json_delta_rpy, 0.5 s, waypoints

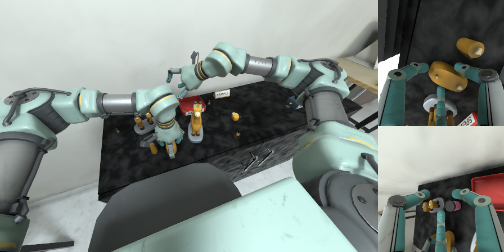R 574 -126 180, 58 51 -64, -38 -52 -76, 51, tips 0 -34 146, 29 17 146, -29 17 147. L 381 -45 36, 0 0 -100, 60 80 0, 58, tips 0 39 146, 31 -18 146, -31 -18 146. Base. Camera 98 -27 506, 60 -21 -78, -33 -95 0

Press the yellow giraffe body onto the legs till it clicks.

{"right": {"position": {"x": -0.2, "y": 0.1, "z": 0.2}, "thumb": {"thumb_x": 0.0, "thumb_y": -0.1, "thumb_z": -0.4}, "index": {"index_x": -0.2, "index_y": 0.1, "index_z": 0.1}, "middle": {"middle_x": -0.5, "middle_y": 0.0, "middle_z": -0.4}}, "left": {"position": {"x": 0.6, "y": 0.2, "z": -8.0}, "rotation": {"roll": 0.0, "pitch": -0.1, "yaw": 0.0}, "grip": 0.45, "thumb": {"thumb_x": 0.0, "thumb_y": 0.2, "thumb_z": -0.2}, "index": {"index_x": 2.2, "index_y": -0.9, "index_z": 0.7}, "middle": {"middle_x": -2.2, "middle_y": -1.0, "middle_z": 0.7}}, "base": {"forward": 0.1, "left": 0.0, "turn_left": 0.0}}
